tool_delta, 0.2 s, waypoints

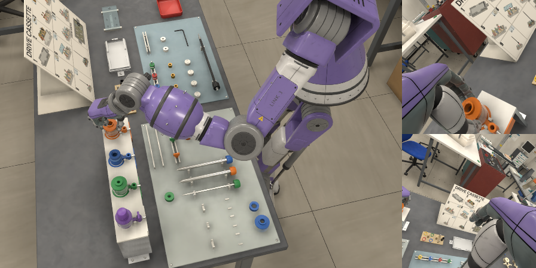R -59 661 953, 0 100 0, -99 0 11, 96, tips 15 -12 123, 21 106 124, 4 106 125, -13 107 122. L -257 983 714, 0 100 -2, 96 -1 -28, 33, tips 15 -22 124, 24 -70 126, 6 -70 125, -10 -42 56. Base. Camera 1141, 0 82 57, 100 0 0

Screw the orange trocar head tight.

R500500500500500500500 L501500500501502598486t501478494i499511497m500509497r500501501 B500500500
